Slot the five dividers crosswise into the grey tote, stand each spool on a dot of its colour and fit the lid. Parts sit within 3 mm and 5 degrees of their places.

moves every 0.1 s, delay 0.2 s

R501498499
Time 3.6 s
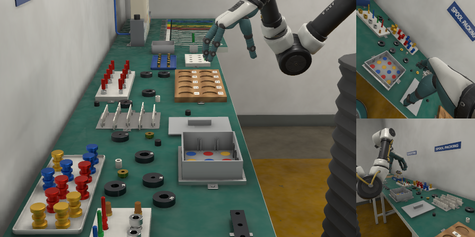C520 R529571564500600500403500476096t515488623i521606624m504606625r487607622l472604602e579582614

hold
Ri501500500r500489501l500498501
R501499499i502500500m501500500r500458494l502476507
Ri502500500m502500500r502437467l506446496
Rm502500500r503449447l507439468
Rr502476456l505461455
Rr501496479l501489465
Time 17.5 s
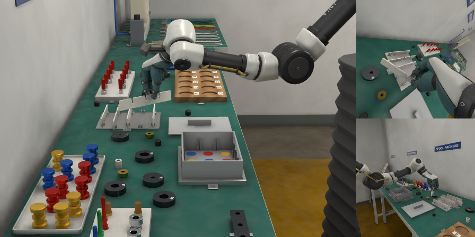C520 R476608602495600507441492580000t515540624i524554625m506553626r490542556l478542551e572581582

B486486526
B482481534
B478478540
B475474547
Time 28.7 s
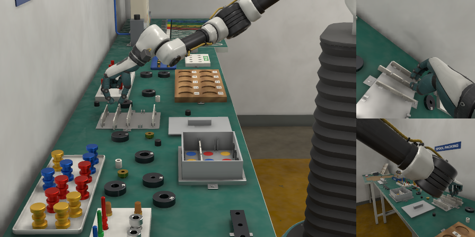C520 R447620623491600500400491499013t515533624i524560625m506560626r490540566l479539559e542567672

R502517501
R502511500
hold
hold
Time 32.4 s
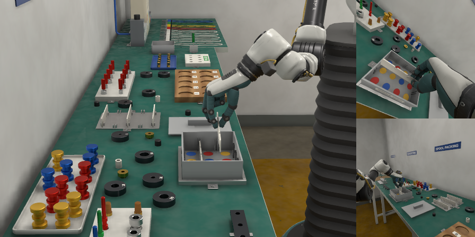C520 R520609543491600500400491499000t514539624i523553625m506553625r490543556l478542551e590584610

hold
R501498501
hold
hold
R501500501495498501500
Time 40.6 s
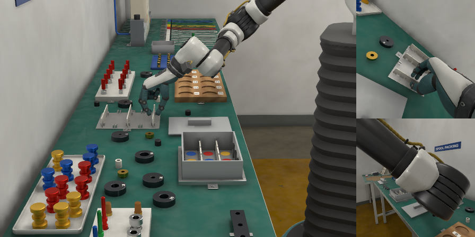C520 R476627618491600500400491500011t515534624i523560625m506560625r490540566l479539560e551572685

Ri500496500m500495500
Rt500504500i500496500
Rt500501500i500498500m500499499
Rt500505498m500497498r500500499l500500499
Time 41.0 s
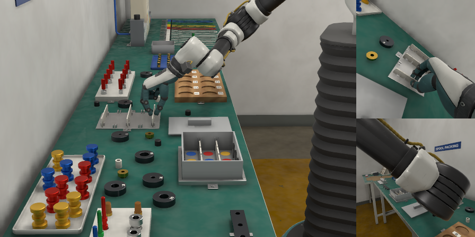C520 R476627618491600500400491500001t515538624i524554625m506554626r490540566l479539560e551572685

Rt501510496i499497498m499495497r500500497l500500498
Rt501512496i499496498m499494497l501500497
R501497500r500500497
R501488500m500494497r500500497l501501497
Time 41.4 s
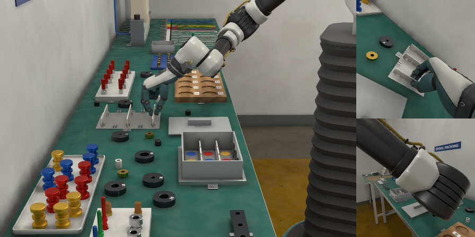C520 R476627618491600500400491500000t515539624i524553625m507553625r490540565l479539559e551572685

R502478498500499500500
R506470491500494500500i499495498r500500497l500500498
R511469482500488500500r500500497l500500498
R515476473500483500500
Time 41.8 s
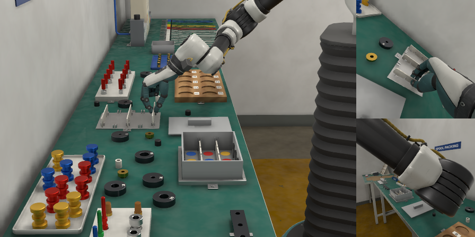C520 R476624618491600500400491500000t515540624i524554625m507553625r491540561l479540555e549569687

R518485468500480500500r499501498l500501498
R519491465500478499500
R520492465500477500500
R520492465500477500500r500501498l500501499
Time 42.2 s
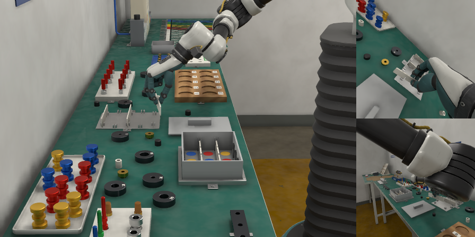C520 R481616610491600499402491481000t515540624i524553625m507553625r490540558l479540553e545563689

R521493465499478500500
R519492465499478500500
R519492465500478500500r500502499l500501499
R520492465500477500500
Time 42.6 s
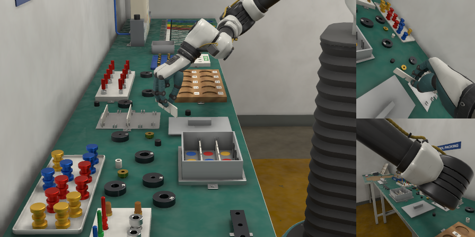C520 R488613597492600496412491453000t515540624i524553625m507553625r490541557l478541552e548569684

R520493465500477500500
R520493466500478500500
R520493465500478500500
R520493466500478500500
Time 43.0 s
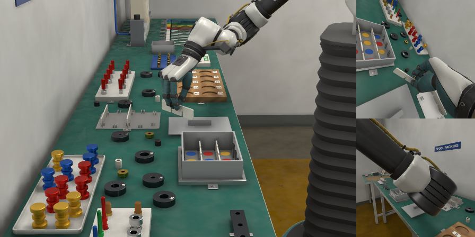C520 R495611584493600494429491430000t515540624i524553625m507553625r490543556l478542551e550575677

R519494466500477500500
R519495466500478500500
R520496465499477499500
R520497465500478499500
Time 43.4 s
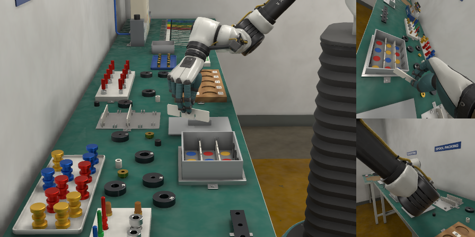C520 R502609571495600492452491413000t515540624i524553625m507553625r490543556l478542551e553580665

R519497466500478500500
R519496468500479500500
R518497471499480500500
R513502479499486500500
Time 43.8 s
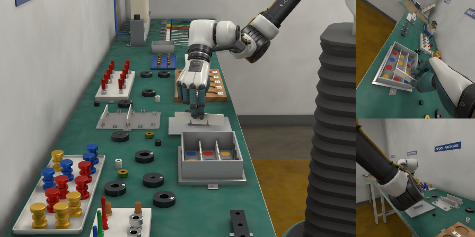C520 R509608558498600491479491403000t515540624i524553625m507553625r490543556l478542551e555582650

R508508487500491500500
R504509495500496500500
R503506498
R501502500
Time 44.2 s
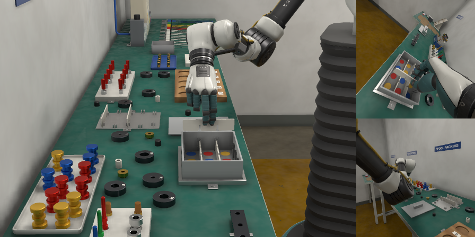C520 R514610549500600491498491400000t515540624i524553625m507553625r490543556l478542551e557582640

R501500501
hold
hold
hold
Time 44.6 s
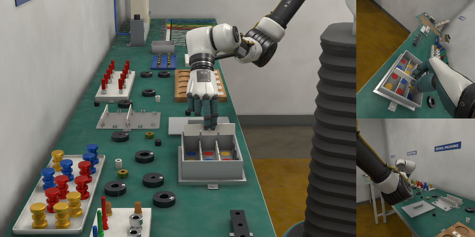C520 R514612548501600491500491400000t515540624i524553625m507553625r490543556l478542551e558582639

R500498500501499498500
R500498500501499495500
R500501500501499495500
R500504501
R500505501
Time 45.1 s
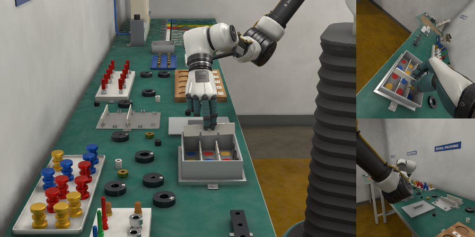C520 R514612548504600492500492400000t515540624i524553625m507553625r490543556l478542551e557581638

R500504500
R500504501
R501504501500500501500
R502504501500500503500t502511496
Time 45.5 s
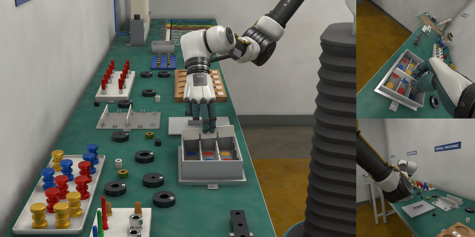C520 R513614548506600492501492400000t515540624i524553625m507553625r490543556l478542551e557581638

R504505500500500506500
R504506500500500506500
R503506501500500505500
R502506501
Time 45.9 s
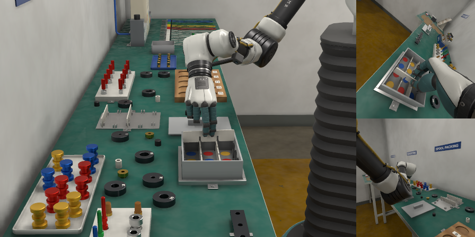C520 R514617548501600492501492400000t516540624i524554625m507553625r490543556l478542551e558582638

R502506500
hold
hold
hold
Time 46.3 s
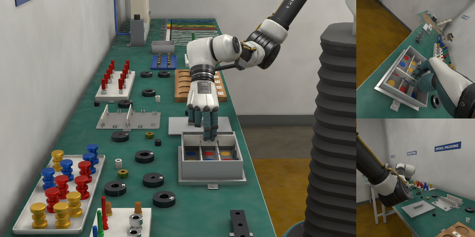C520 R514620548498600492501492400000t516540624i524554625m507553625r490543556l478542551e560584639

R501503501
R501509501
R501515501
R501515500
R502513500
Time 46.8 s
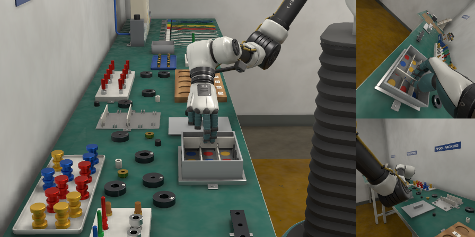C520 R514622548498600492501492400000t516540624i524553625m507553625r490543556l478542551e561584638

R502509500
hold
R501500501
hold
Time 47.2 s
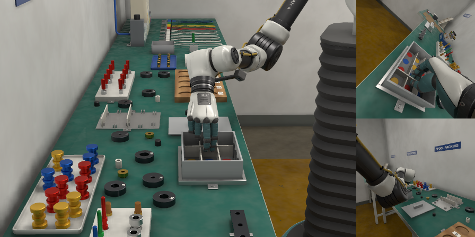C520 R514627548498600492501492400000t516540624i524553625m507553625r490543556l478542551e562585638

hold
Rt501505498i499498499m499497499
Rt500499500i500499500m500499500
Rt500498500i500502500m500502500
Rt500496500i500504500m500504500
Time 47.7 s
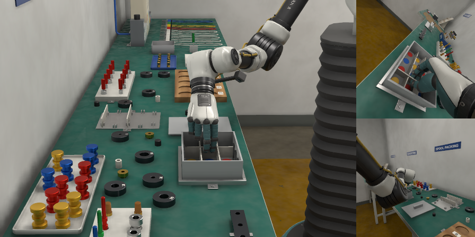C520 R514627548498600492501492400000t516539624i524554625m506553625r490543556l478542551e562585638

Rt500495500i500506500m500508500r500499502l500499501
Rm500506500r500497503l501497503
Rr500498506l501498506
Rr500499504l500499503
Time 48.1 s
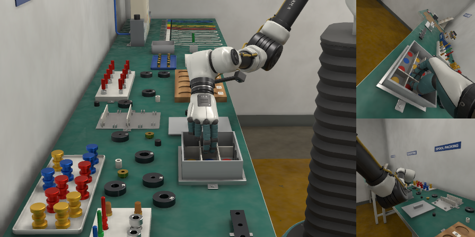C520 R514628548498600492501492400009t515534624i524558625m507559625r490542557l478542551e562585638

R501493500l500500502
R501484500r500500502l500500502
R501471500
R501461501r500500502
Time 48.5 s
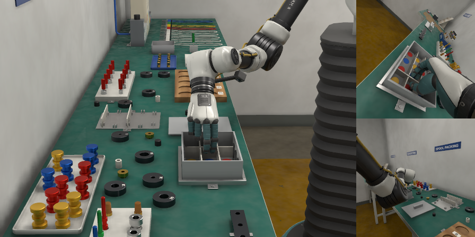C520 R514627548498600492501492400013t516533624i524560625m507561625r490541561l478540555e562585638

R497463507500504500500t499500500r500500502l500500502
R488474517500510500500r500500502
R480487527500517500500r500500502
R474494533500521500500r500500502l501500501
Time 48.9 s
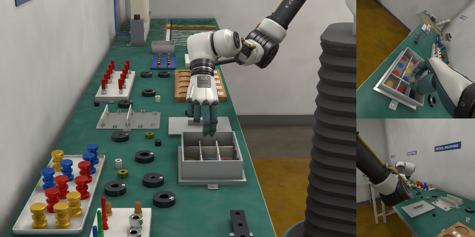C520 R513614549498600492498492400013t515533624i524560625m507561625r490541564l478540558e559583639

R474498534500522499500
R473499534500522500500l501499501
R474500534500522500500
R473500534500522500500
